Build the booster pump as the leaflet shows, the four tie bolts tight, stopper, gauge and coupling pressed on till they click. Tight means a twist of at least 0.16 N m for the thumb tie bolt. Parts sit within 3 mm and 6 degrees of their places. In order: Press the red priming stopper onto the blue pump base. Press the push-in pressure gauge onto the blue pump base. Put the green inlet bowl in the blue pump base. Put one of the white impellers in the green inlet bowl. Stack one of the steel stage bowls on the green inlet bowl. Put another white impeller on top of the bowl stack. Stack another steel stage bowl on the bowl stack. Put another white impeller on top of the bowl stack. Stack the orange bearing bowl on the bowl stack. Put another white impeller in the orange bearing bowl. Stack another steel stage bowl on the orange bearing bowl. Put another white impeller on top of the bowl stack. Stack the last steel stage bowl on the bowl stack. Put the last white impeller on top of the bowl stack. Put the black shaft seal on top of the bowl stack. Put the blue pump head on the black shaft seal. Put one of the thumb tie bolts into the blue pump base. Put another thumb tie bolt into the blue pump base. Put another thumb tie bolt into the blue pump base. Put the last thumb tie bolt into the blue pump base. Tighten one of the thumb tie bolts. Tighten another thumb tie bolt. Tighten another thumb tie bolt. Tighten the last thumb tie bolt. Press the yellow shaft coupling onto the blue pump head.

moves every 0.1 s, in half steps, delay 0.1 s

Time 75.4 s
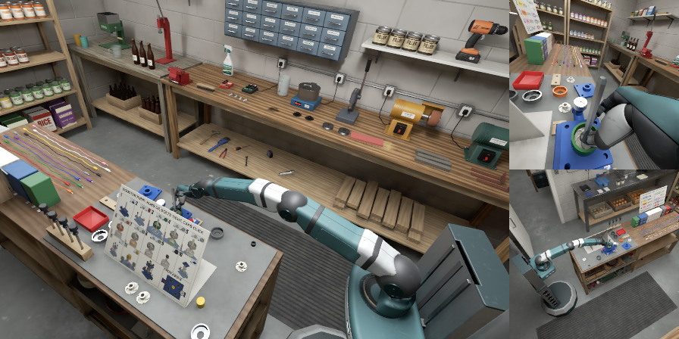C538 R435719459457588480457500590014t516527625i515567626m507544571e544649399

Rm499500502
Rm499500502
R506492501t500488500i500512500m500500502
R516478502500502500500t500477500i500524500
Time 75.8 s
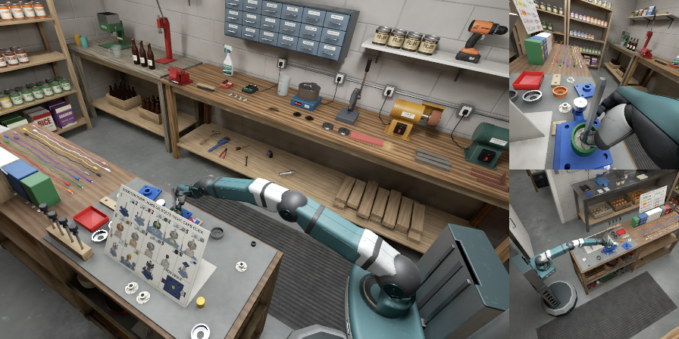C538 R435719459457588480457500590014t516526625i515567625m506543573e544649399

R538470503500504500500
R567476504500506500500i500512500
R589496499500506500500
R596520489499506498500
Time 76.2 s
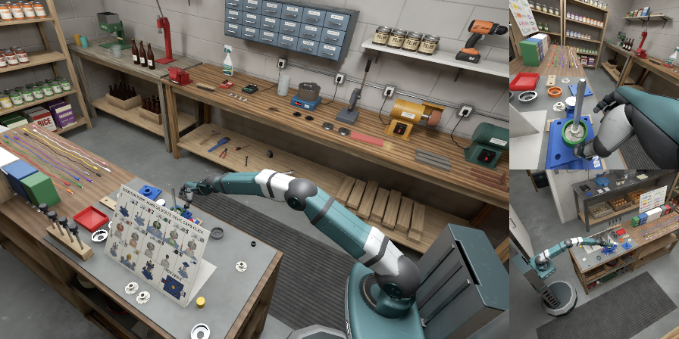C538 R445714460456588482460499592048t516504625i515590625m506543574e548636399

R592538477499506498500
R587550474
R585554472500504498500
R584556469500504500500
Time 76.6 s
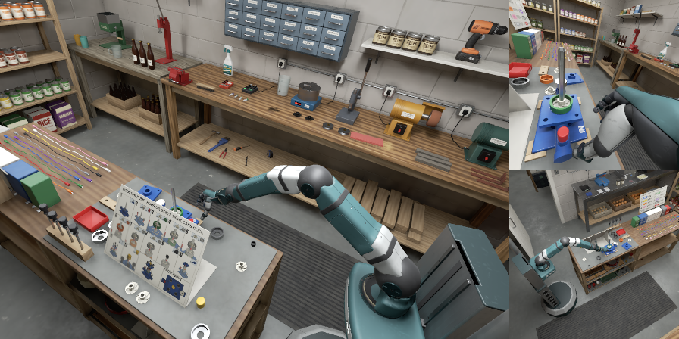C538 R464722455456588483463499593049t516503625i515590626m506543574e555622398

R581554471498504500500
R577552472499504498500
R563548477499504498500
R539542485
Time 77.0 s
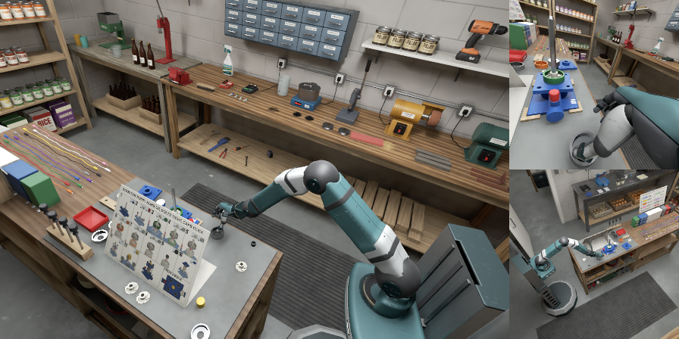C538 R481733449456588484466500594049t516503625i515590626m506543574e558618399

R518530494
R507514498500500500500
hold
hold
